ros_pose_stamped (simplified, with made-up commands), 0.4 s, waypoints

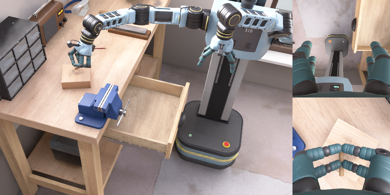R 510 -694 967, 39 -27 -88, -59 -81 -1, 0, tips 19 -6 108, 19 7 108, -19 8 109, -19 -8 109. L 469 -81 1125, 0 0 -100, 0 -100 0, 112, tips 19 66 131, 19 -66 131, -19 -66 131, -19 66 131. Camera 1509 -105 1911, -69 -17 -71, -29 96 5
right_pose: {position: {x: 0.5101, y: -0.6936, z: 0.9667}, orientation: {x: 0.922, y: -0.301, z: 0.232, w: 0.071}}
right_gripper: {position: 0.0000}
right_thumb: {thumb_x: 0.0186, thumb_y: -0.0058, thumb_z: 0.1085}
right_index: {index_x: 0.0186, index_y: 0.0072, index_z: 0.1084}
right_middle: {middle_x: -0.0186, middle_y: 0.0080, middle_z: 0.1090}
right_ring: {ring_x: -0.0186, ring_y: -0.0078, ring_z: 0.1090}
left_pose: {position: {x: 0.4688, y: -0.0808, z: 1.1250}, orientation: {x: -1.000, y: 0.000, z: 0.001, w: 0.001}}
left_gripper: {position: 0.1117}
left_thumb: {thumb_x: 0.0186, thumb_y: 0.0661, thumb_z: 0.1310}
left_index: {index_x: 0.0186, index_y: -0.0661, index_z: 0.1310}
left_middle: {middle_x: -0.0186, middle_y: -0.0661, middle_z: 0.1310}
left_ring: {ring_x: -0.0186, ring_y: 0.0661, ring_z: 0.1310}

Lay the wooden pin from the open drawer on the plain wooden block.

right_pose: {position: {x: 0.5165, y: -0.7157, z: 0.9359}, orientation: {x: 0.928, y: -0.268, z: 0.248, w: 0.072}}
right_thumb: {thumb_x: 0.0186, thumb_y: -0.0046, thumb_z: 0.1080}
right_index: {index_x: 0.0186, index_y: 0.0053, index_z: 0.1079}
right_middle: {middle_x: -0.0186, middle_y: 0.0052, middle_z: 0.1074}
right_ring: {ring_x: -0.0186, ring_y: -0.0050, ring_z: 0.1078}
left_pose: {position: {x: 0.4686, y: -0.0807, z: 1.1249}, orientation: {x: -1.000, y: 0.000, z: 0.001, w: 0.001}}
